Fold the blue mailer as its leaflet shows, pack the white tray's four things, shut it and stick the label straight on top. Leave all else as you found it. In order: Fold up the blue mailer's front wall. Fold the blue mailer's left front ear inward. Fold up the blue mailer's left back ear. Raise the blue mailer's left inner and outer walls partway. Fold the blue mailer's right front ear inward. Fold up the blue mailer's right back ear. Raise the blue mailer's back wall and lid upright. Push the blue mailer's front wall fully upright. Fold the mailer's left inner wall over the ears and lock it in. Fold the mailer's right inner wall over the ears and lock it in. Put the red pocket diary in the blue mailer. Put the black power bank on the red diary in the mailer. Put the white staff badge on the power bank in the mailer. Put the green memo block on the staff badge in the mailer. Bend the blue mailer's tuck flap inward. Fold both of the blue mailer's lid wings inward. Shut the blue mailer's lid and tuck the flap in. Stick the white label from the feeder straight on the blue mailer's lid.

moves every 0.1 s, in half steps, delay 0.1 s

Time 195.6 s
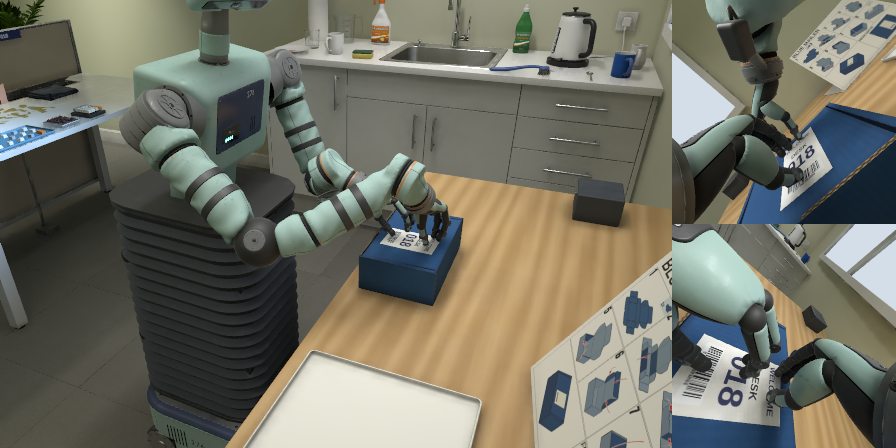C529 R550641495505600504578493562018t512523605i518554606m504554606e464624462 L534640502546587480420550534025t512479604i518442605m503442605e489647586

Rt501501499
Lt501501500
hold
R500504502t501499500i500502500m500502500 L502498502t501504500i500498500m500498500
R496484500t501492500i500508499m500507499e500502502 L502478504500502500500t501511500i500492500m500492500
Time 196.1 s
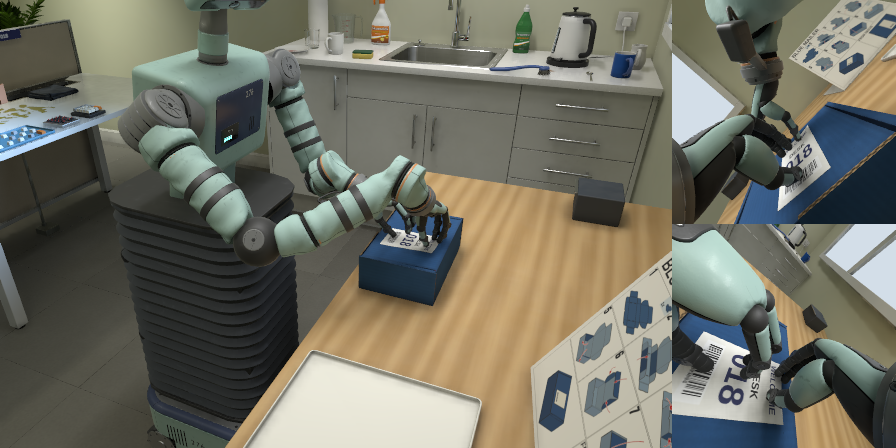C529 R550642495505600504578493562018t512524604i518554606m504555606e464623463 L534640502546587480420550534024t513479604i518441605m503442605e489647586

R486460497502504498500t502485500i500513500m500513500 L501456512500504500500t501518500i500487500m500487500
R459452485505514492500t500482500i500516500m500516500 L501452542500510504500t500518500i500484500m500484500e534492531
R428458471507526488500t500483500i500517500m500518500 L501460576502518506500t499514500i500485500m500485500e561486575
R412464466509530489500t499487500i500513500m500514500 L503466592503522508500i500491500e552488592
R412468466509532489500 L505470595503524510500e530492590
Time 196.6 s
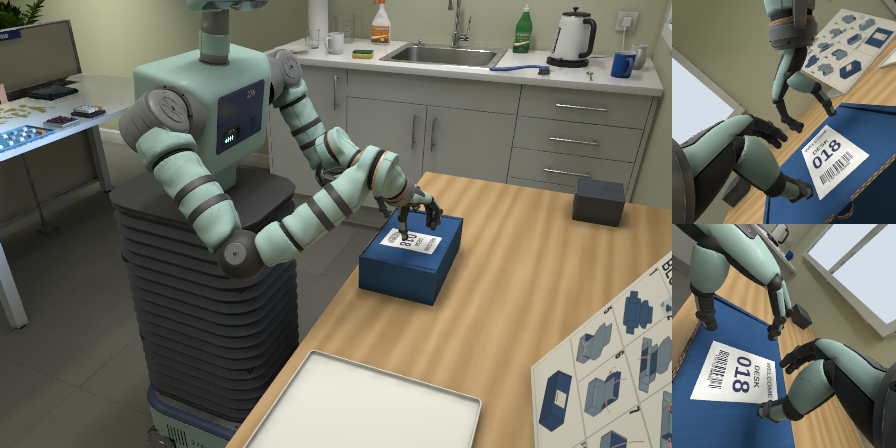C529 R539633490512599507585486550058t513504604i518575606m504575606e456627457 L535631513540588476423547543064t513500604i518422606m503423606e496645593

R412470464511532489500 L507472595501524510500t500501500e520492592
R413470462511532491500 L507472595501524510500e517486593
R413470462509532491500 L507472595503524510500e517476595
R412468464509530489500 L505472595503524510500e515466601
R412468464509530489500 L505470595503524510500e508458607
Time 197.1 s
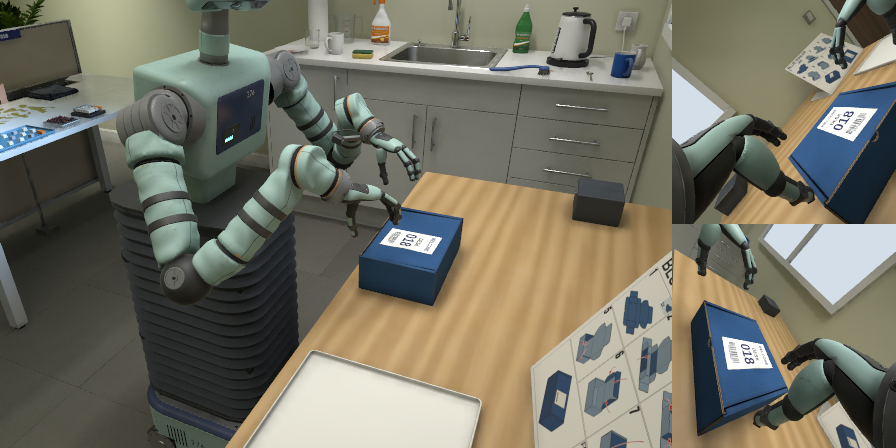C529 R516624480526596510594472521069t512498604i518579606m504580606e433634449 L536624539525592470431539561069t512502604i518420605m503420605e502642619

R416472466509530491500 L506470589503522510500
R445482478506520494500 L502480558502514506500
R480492493
R498498498 L502498502
hold
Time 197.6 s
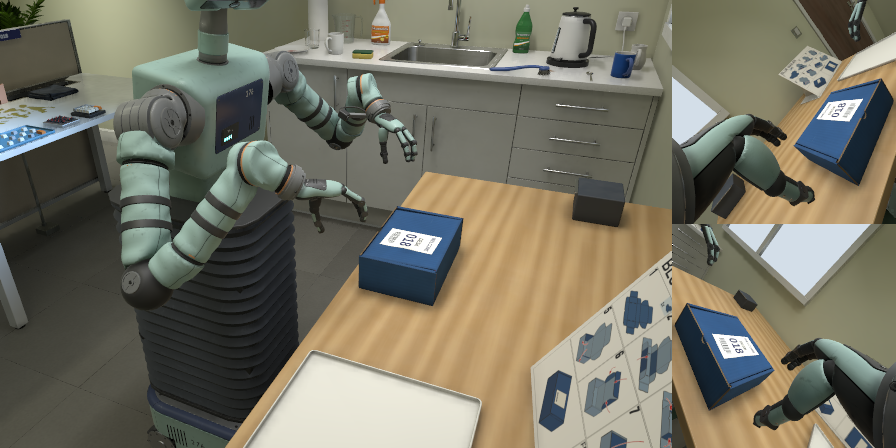C529 R502620474534594510594466503069t512498604i518579606m504580606e416636447 L537620554516594469438534570069t512502604i518420605m503420605e502633639

hold
hold
R496496502
R496496502 L496498502
hold
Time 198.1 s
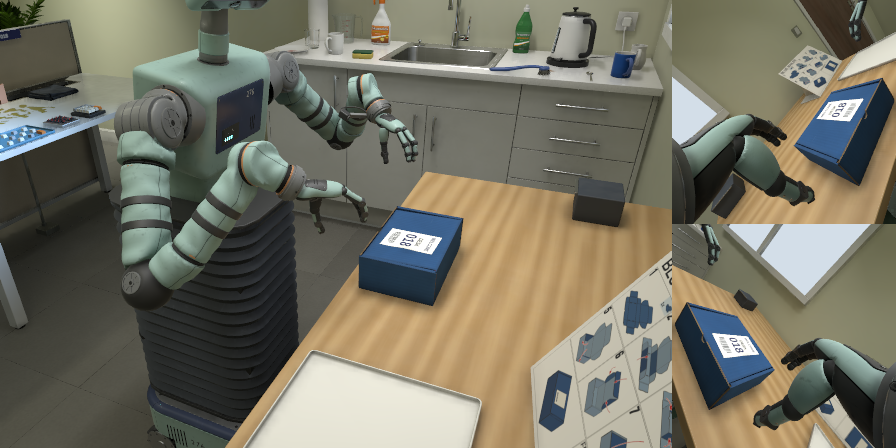C529 R502620474534594510594466503069t512498604i518579606m504580606e416636447 L537620554516594469438534570069t512502604i518420605m503420605e502633639

hold
hold
hold
hold
hold
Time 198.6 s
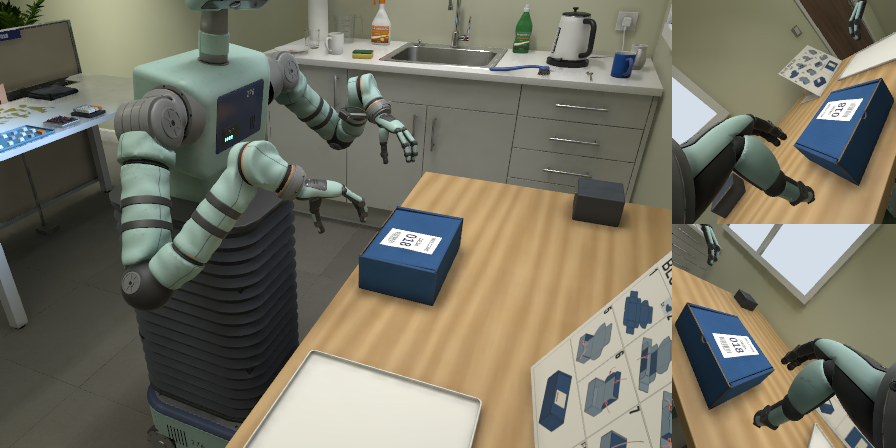C529 R502620474534594510594466503069t512498604i518579606m504580606e416636447 L537620554516594469438534570069t512502604i518420605m503420605e502633639

hold
hold
hold
hold
hold
